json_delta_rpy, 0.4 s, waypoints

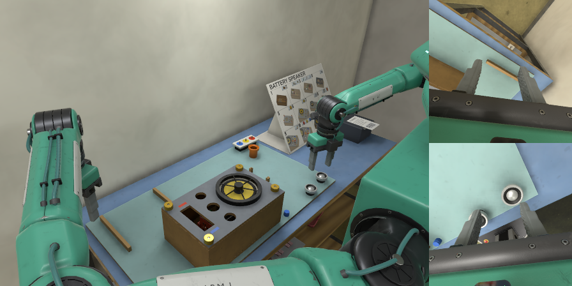R 414 -269 91, 0 1 -100, -37 -93 -1, 59. L 602 463 222, 0 -1 -100, 92 40 0, 56. Base. Camera 15 618 716, 62 -59 -51, -69 -72 0

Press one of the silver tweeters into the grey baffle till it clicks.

{"right": {"position": {"x": -4.3, "y": -23.7, "z": -19.6}, "rotation": {"roll": -0.1, "pitch": 0.3, "yaw": 1.4}}, "left": {"position": {"x": 0.2, "y": 0.0, "z": -0.2}, "rotation": {"roll": -0.1, "pitch": 0.0, "yaw": 0.0}}, "base": {"forward": 0.1, "left": 0.0, "turn_left": 0.0}}
